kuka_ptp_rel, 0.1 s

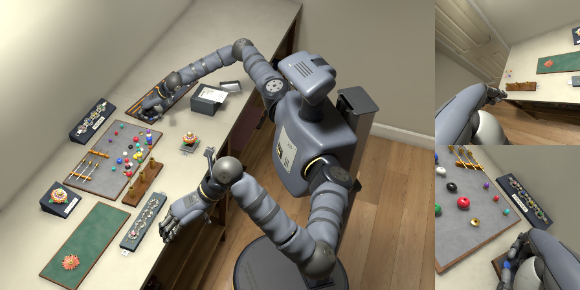R joints 73 90 -92 93 68 -35 31, 497 -567 10, 4 -1 -100, 97 -24 4, 9, tips 17 30 106, 18 64 108, 6 43 74, -10 40 66, -22 39 59. L joints 110 57 -68 98 82 -98 39, 531 300 374, 0 0 -100, -100 0 0, 96, tips 15 12 123, 21 -106 124, 4 -106 125, -13 -107 122, -28 -104 102. Torso joints 661. Base. Camera 676 1073 1420, -20 -69 -69, -96 27 1

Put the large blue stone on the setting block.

R: GRIP(2.9)
R: SET_thumb({thumb_x 0.0, thumb_y 2.6, thumb_z 0.0})
R: SET_index({index_x 0.0, index_y -2.5, index_z 0.0})
